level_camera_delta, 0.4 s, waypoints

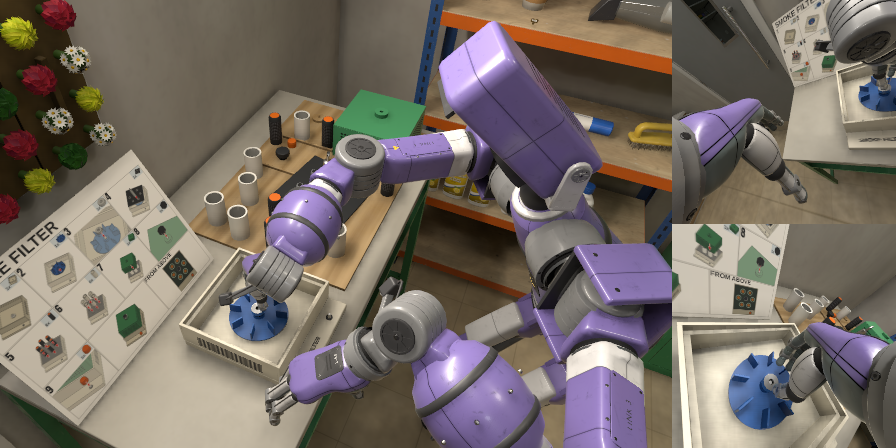R -124 804 575, -1 100 1, -33 -1 94, 27, tips 13 25 124, 25 66 125, 5 68 126, -10 42 57. L -3 680 314, 0 100 0, 99 0 12, 96, tips 15 12 123, 21 -106 124, 4 -106 125, -13 -107 122. Base. Camera 882, 3 72 70, 100 -4 0

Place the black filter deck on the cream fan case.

R544452634502458500509t503497500i499506501m502504500r500498508 L500500500 B500500500
